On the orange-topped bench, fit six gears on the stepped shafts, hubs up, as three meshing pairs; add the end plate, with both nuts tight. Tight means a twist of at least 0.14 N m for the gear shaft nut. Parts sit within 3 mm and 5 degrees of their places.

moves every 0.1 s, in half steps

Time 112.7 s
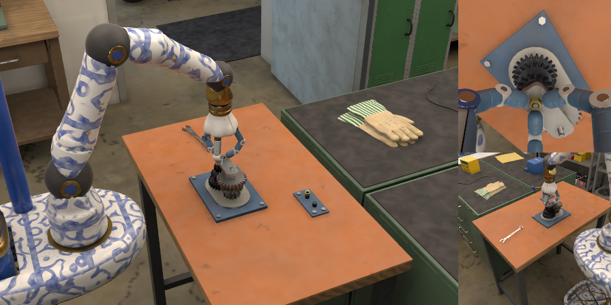C535 R488746595500600500580500440020t500482632i515510632m485509633e431642554

R500500500500386500500
R500498500498386500500
R500498500498386500500
R500500500500386502500
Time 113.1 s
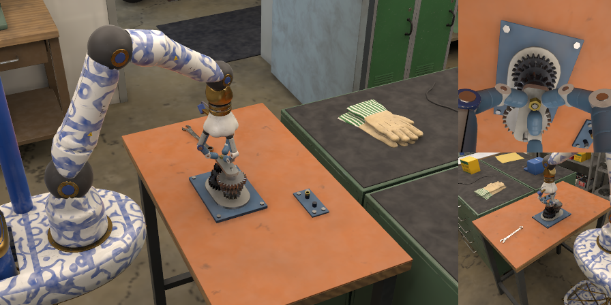C535 R488746595500600500598500519020t500482632i515509632m485509633e432642552

R500500500500386502500e514504481
R500500500500386500500
R500500500500386500500
R500500500498386500500
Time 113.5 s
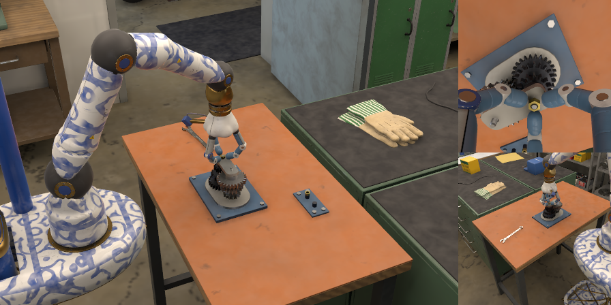C535 R488746595500600500551500586020t500482632i515509632m485509633e434643548

R500500500498386500500
R500500500500388500500e516506477
R500500500500388500500
R500500500500386500500
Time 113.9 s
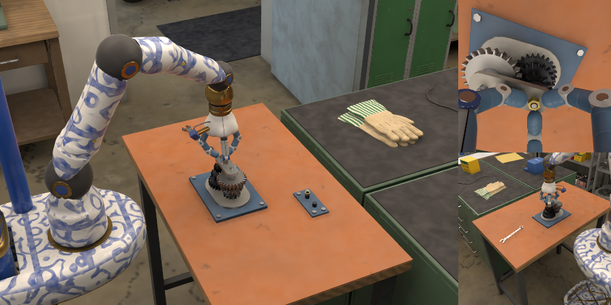C535 R488746596500600500471500596020t500482632i515509632m485509633e437644544

R498500502498386500500
R500500500498386500500
R500500500500386500500e525516470
R500500500500386500500
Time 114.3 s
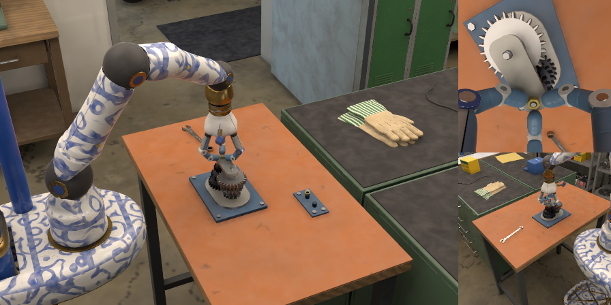C535 R488746596500600500410500543020t500482632i515509632m485509633e442647539

R500498498500386500500
R500500500498388500500
R500500500498396500500
R500500500500432500500
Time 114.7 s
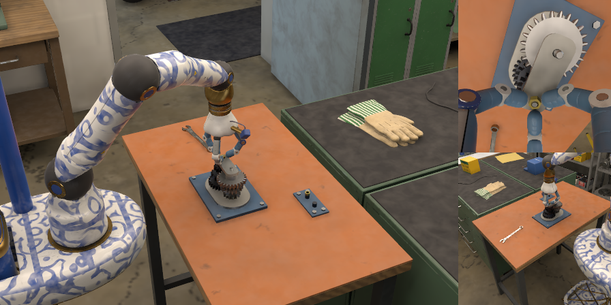C535 R488746596500600500405500468020t500482632i515509632m485509633e447651533

hold
hold
R500500502
Rt500503501i498499501m503498500
R500500500500502500500t500505501i496498501m505497500
